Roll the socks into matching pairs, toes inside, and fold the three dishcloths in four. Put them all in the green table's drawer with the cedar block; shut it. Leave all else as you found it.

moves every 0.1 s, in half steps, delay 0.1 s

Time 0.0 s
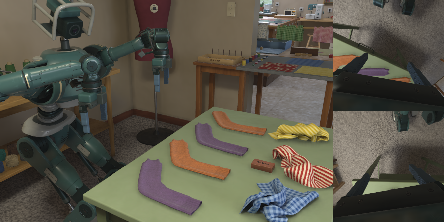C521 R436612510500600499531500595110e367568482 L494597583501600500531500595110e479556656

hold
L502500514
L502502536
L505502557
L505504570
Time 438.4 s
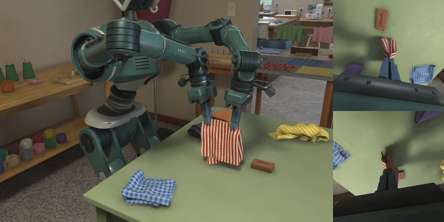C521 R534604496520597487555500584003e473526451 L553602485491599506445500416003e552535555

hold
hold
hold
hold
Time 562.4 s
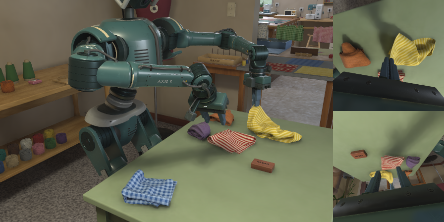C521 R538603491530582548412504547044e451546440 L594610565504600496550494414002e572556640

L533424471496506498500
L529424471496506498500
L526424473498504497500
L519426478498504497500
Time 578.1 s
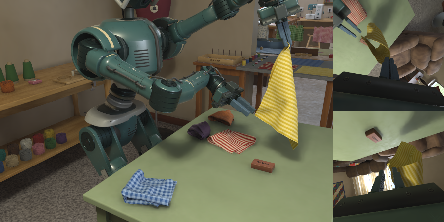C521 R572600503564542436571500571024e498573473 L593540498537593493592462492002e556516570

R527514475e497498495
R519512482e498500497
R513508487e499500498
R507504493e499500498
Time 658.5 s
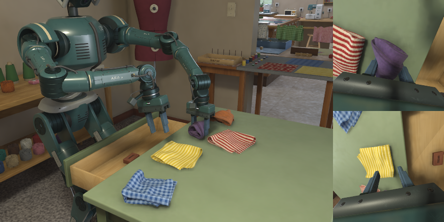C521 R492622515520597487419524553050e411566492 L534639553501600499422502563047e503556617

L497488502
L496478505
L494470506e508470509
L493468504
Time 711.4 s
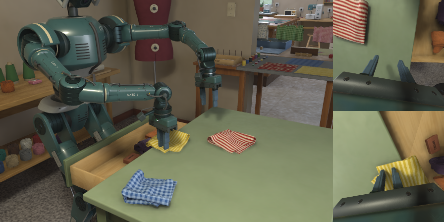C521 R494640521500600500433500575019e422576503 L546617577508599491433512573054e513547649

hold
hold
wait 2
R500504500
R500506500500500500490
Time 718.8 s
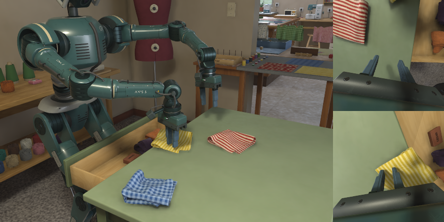C521 R503637519498600504438496578030e429574510 L545617577508599491433512573054e513547649

R514500484505528504500
R516500480505528504500
R516502480505526504500
R514504481504526502500
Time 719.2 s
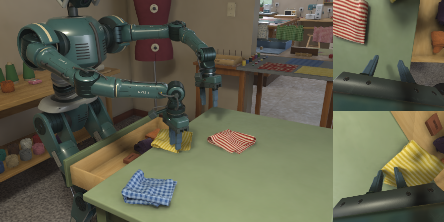C521 R506637516497600508455491589031e433572514 L546617577508599491433512573054e513547649

R512504485504528502500
R508504490505526504500
R504508495504516502500
R502514499
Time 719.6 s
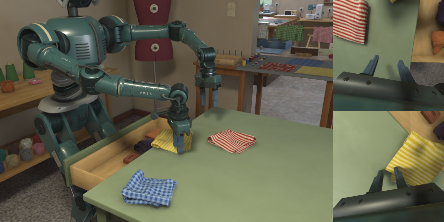C521 R508638514496599512471487595031e436571519 L546617577508599491433512573054e513547649

R501518497
R500516500
R500510500
R500504500
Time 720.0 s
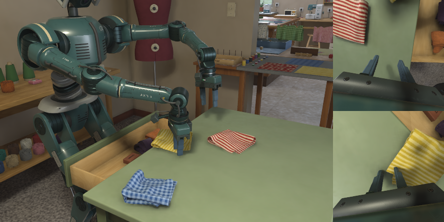C521 R508641513496599512471488595030e437572520 L546617577508599491433512573054e513547649

hold
hold
R500502500500500500470
hold
hold
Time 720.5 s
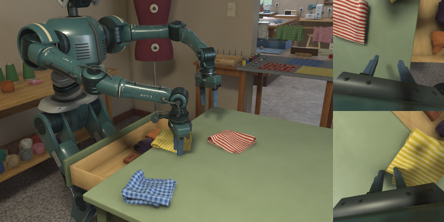C521 R508641513496599512471488595019e437572520 L546617577508599491433512573054e513547649

hold
hold
hold
hold
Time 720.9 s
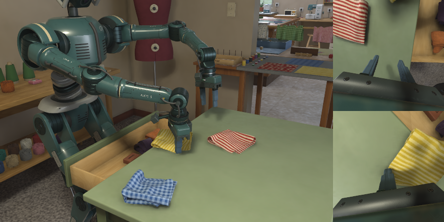C521 R508641513496599512471488595000e437572520 L546617577508599491433512573054e513547649

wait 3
B501500500
R497500502 B502500500
R493500504 B504500500
R490502507 B506500500
R488500508 B508500500
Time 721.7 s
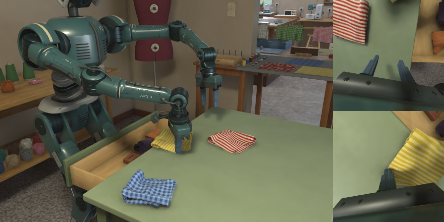C521 R508641513497599512471488595000e436574517 L546617576508599491433512573054e514547648

R486500511 B509500499
R483500511e479504475 B510500499
R482502512e482502476 B510500499
R483500511 B510500500
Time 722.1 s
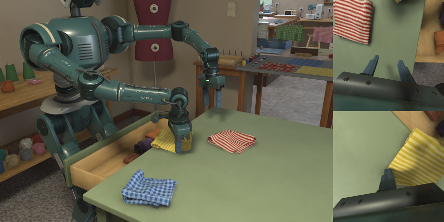C521 R508641513497599511471488595000e435575509 L550617574508599491433512573054e517547646

R484500513 B509500500
R486500511 B509500500
R487500509 B508500499
R490500507 B506500500
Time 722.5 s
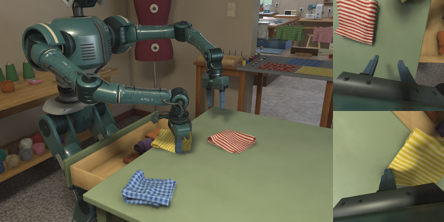C521 R508641513497599511471488595000e435576504 L553617572508599491433512573054e521547644

R493500504 B504500500
R496500505 B503500500
hold
hold
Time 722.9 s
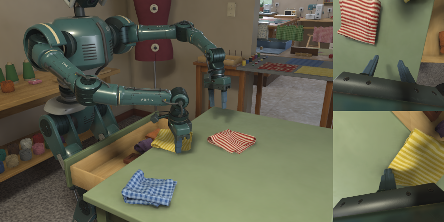C521 R508641513497599511472488595000e435576503 L554617571508599491433512573054e522547643

hold
R500500500
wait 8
R499504503488500496500
R501506504477500494500
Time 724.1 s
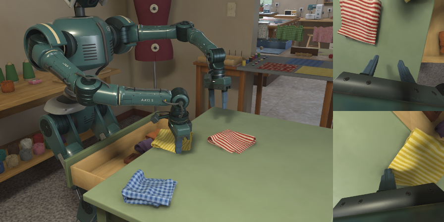C521 R508641513498600509471491595000e435577502 L554617570508599491433512573054e522547643

R507506503480496494500
R512506500492494498500
R519506500500494500500
R523506499500494500500
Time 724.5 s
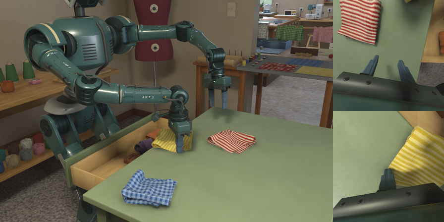C521 R510641514500600500468500595000e436576503 L554617571508599491433512573054e522547643

R523506499500492500500
R521506499500492500500
R518506498500492500500
R514506500499494498500
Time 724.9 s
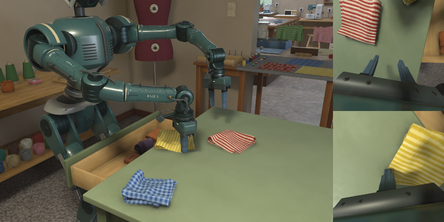C521 R514641514500600500463499593000e440575508 L554617571508599491433512573054e522547643

R507506500499496498500
hold
hold
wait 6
R500494500497498499500
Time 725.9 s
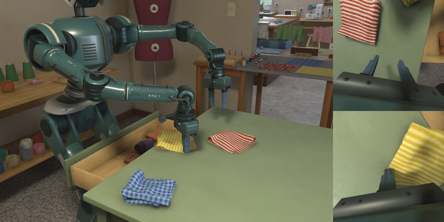C521 R515641514501600500461500592000e441575508 L554617571508599491433512573054e522547643

R500482500496496498520
R498474501495496496500
R494472502494496494523
R491476508491492494500
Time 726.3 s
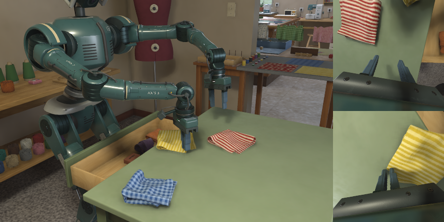C521 R515637514503600496458505591018e439573505 L554617571508599491433512573054e522547643

R487480516488490493509
R481484529488490493500
R475486538487490492503
R468488550486488493500e486494483
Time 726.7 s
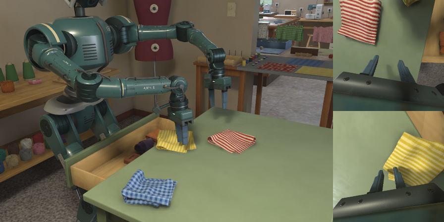C521 R511633519510599488452515587030e435573500 L554617570508599491433512573054e522547643

R463488557487488494503
R462486563488488493500
R462490563488490493504
R462492563487490494500
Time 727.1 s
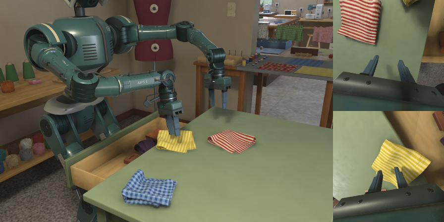C521 R503630532517597480447526580037e433573499 L554617570508599491433512573054e522547643

R464492562487488494503
R470492553488488493500
R475494542488488493504
R482496531487488494500
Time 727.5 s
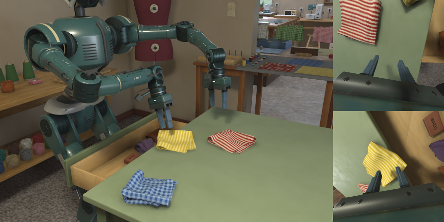C521 R497628543524593473442536573044e435573501 L554617570508599491433512573054e522547643

R490496521488490493500
R495498510492494495500
hold
hold
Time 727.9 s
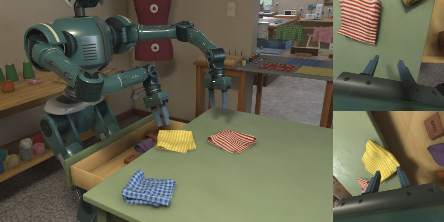C521 R495628546529591469440542567044e436573502 L554617570508599491433512573054e522547643

R496506505490500492500
R492512513480500484500
R485516521475500480500
R485518524477500479500
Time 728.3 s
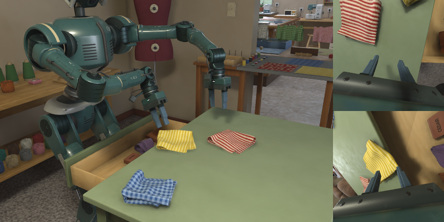C521 R494630548537583459444555562044e438575505 L554617570508599491433512573054e522547643

R483520525476500478500e521514536
R484520523476500478500
R488520518475500480500
R492520510476500482500
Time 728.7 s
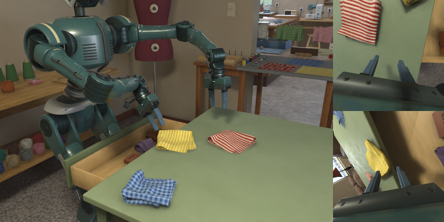C521 R491634553549568445455573550044e442579513 L554617571508599491433512573054e522546643

R499522503479500483500
R502524499483500485500
R502522496487502487500
R503518493488500489500
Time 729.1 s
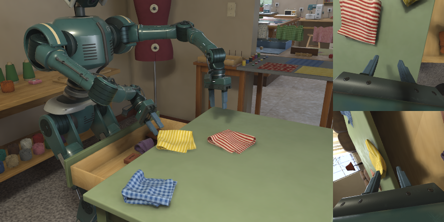C521 R491638553556554437464584540044e443583518 L554617570508599491433512573054e522546643

R508512490491500494500
R513506487
R517502482
R519502478
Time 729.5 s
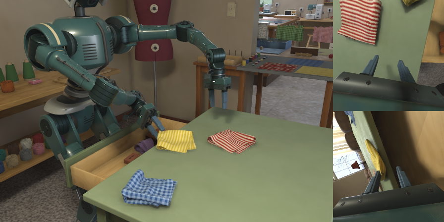C521 R493640551558550435467587537044e443583519 L554617570508599491433512573054e522546643

R517502479
R515502486
hold
R502500499
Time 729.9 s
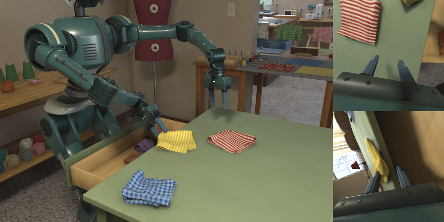C521 R496640548558550435467587537044e443582517 L554617570508599491433512573054e522546643

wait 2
R498498504502500499504
R495496508500500500511e505494504
R492494510500500500500
R492492513500500500508
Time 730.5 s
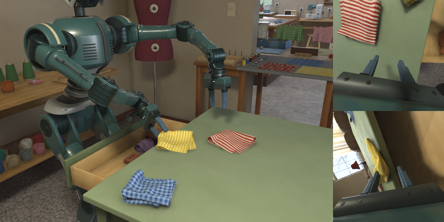C521 R495639549558550435467587537055e444581518 L554617570508599491433512573054e522546643

R492492510
R497494507500500500504
R502494499
R506494494
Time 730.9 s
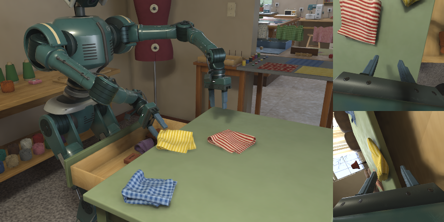C521 R494638550558550436467587537066e444581518 L554617571508599491433512573054e522546643

R510496489
R513500487
R515502486
R515502486
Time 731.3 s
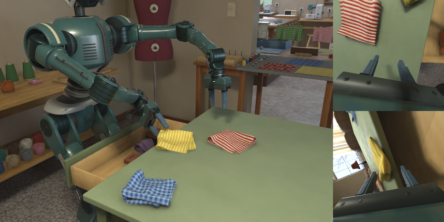C521 R496638548558550436467587537066e444580517 L554617570508599491433512573054e522546643

R511502488
R507502493
R502500496
hold
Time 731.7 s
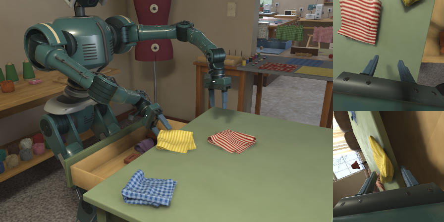C521 R498638546558550435467587537066e443580516 L554617570508599491433512573054e522546643

R500500500
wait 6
R500500500500500500460
R500500500500500500460
R500500500500500500460
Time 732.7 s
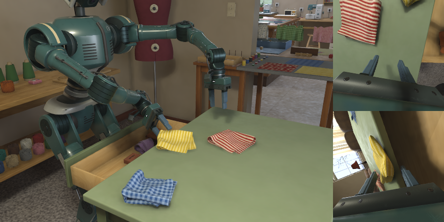C521 R498638546558550435467587537056e443580516 L554617570508599491433512573054e522546643

R500500500500500500460
R500500500500500500460
R500500500500500500466
hold
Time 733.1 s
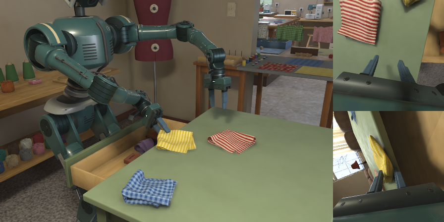C521 R498638546558550436466586537021e443580516 L554617571508599491433512573054e522546643

R502498499
hold
hold
hold
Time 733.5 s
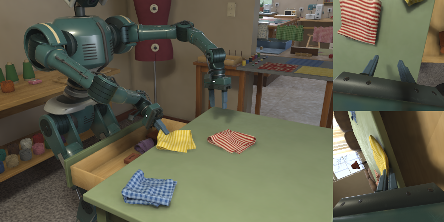C521 R498638546558550435467587537004e443580516 L554617570508599491433512573054e522546643

hold
hold
hold
R500500500
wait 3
R502492499506500506500
R503480498511500510500
R504470495514500510500
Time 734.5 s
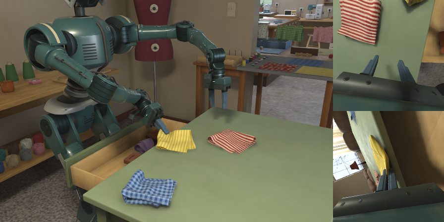C521 R499636546556554437464584541004e443578514 L554617571508599491433512573054e522546643

R506466494514500510500
R507462493513500513500e498466475
R508458495513500513500
R509458492512500511500
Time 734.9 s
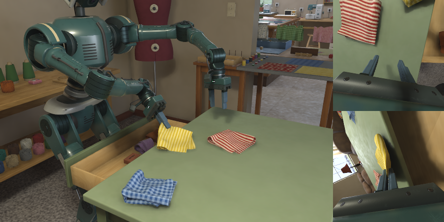C521 R500628544551565443457576548003e442572509 L554617570508599491433512573054e522547643

R508460490515500512500
R510460486519500514500
R513460487521502517500
R516456485522502519500
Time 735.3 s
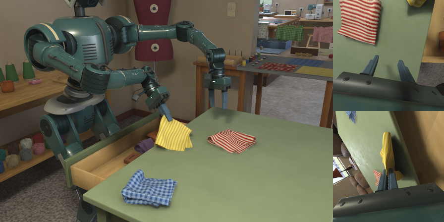C521 R502620542543576452450565557003e440567504 L554617570508599491433512573054e522546643

R515456483522502519500
R517456479524502518500
R519456478524502518500
R518458476522502519500
